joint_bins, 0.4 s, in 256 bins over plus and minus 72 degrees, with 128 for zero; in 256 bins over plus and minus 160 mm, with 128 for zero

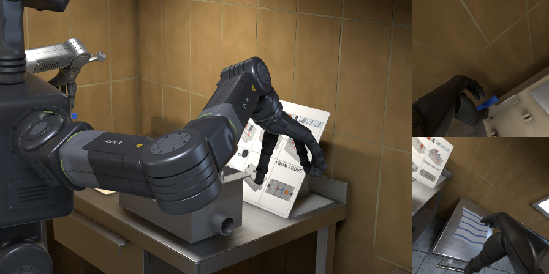R joints 124 77 -104 120 80 -75 44, 427 -332 275, 0 0 -100, 100 0 0, 96, tips 15 -12 123, 21 106 124, 4 106 125, -13 107 122, -28 104 102. L joints 86 84 -82 68 52 -89 85, 348 758 165, 0 0 -100, 19 -98 0, 26, tips 15 -27 124, 24 -68 125, 6 -67 125, -10 -40 66, -22 -39 60. Torso joints 322. Base. Camera -317 -1337 723, 47 83 -29, 87 -49 1

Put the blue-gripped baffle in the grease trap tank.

128 128 128 128 128 128 128 255 128 128 128 128 128 128 128 128 128 128 128 128 128 128 128 123 128 126 128 130 133 132 59 128 127 129 128 130 129 128 129 128 128 128 127 128 128 128 128 128 128 128
